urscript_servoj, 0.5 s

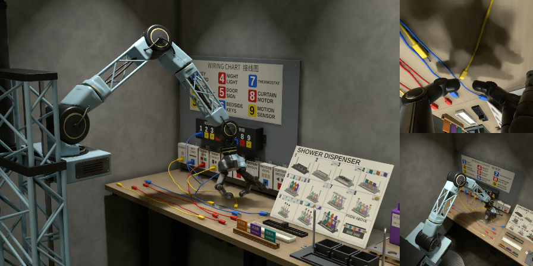R joints -2 51 -26 103 10 28 7, 674 -279 45, -6 -27 -96, 86 -50 9, 24, tips 0 -25 158, 30 125 156, 0 22 160, -30 125 157. Torso joints 511. Base. Camera -884 -1632 700, 69 70 -18, 71 -70 0
servoj([-0.0308, 0.8988, -0.4621, 1.7956, 0.1707, 0.4915, 0.1259])
rq_move(216)
set_thumb([0.000, -0.025, 0.158])
set_index([0.030, 0.125, 0.156])
set_middle([0.000, 0.022, 0.160])
set_ring([-0.030, 0.125, 0.157])
set_torso([0.511])
set_base([0.000, 0.000, 0.0000])

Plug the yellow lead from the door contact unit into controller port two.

servoj([-0.1752, 1.0325, -0.6393, 1.6707, 0.1888, 0.7262, 0.4254])
rq_move(215)
set_base([0.000, 0.000, 0.0002])
